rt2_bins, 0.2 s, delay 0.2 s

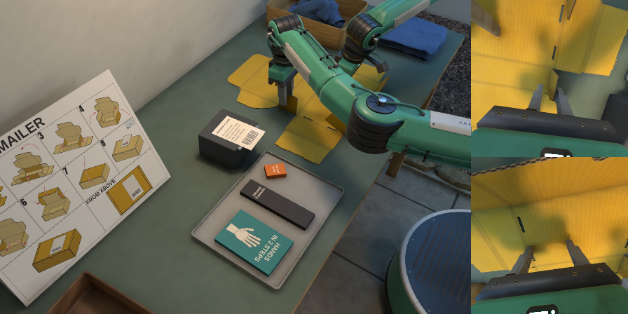R 652 5 16, 13 0 -99, -2 100 0, 69. L 747 171 47, -11 -1 -99, -2 100 -1, 26. Base. Camera 335 1044 838, 37 -56 -74, -82 -57 1

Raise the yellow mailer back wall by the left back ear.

0 128 128 128 128 128 128 93 128 128 128 128 128 128 194 128 128 128
